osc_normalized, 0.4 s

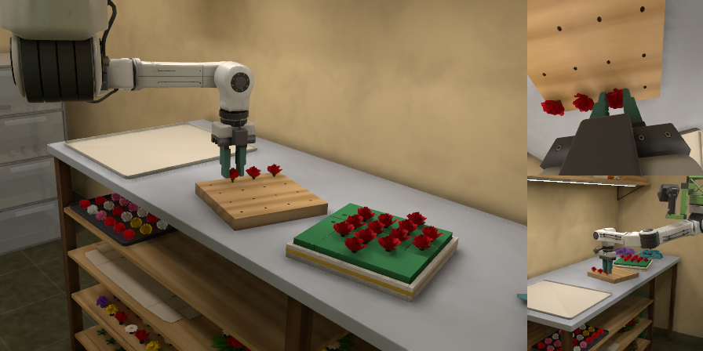R 818 183 56, 0 0 -100, -96 27 0, 28. Base. Camera 9 -755 484, 66 67 -33, 73 -69 4

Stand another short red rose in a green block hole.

[0.020, -0.073, 0.276, 0.008, 0.010, 0.014, 0.42, 0.000, 0.000, 0.000]
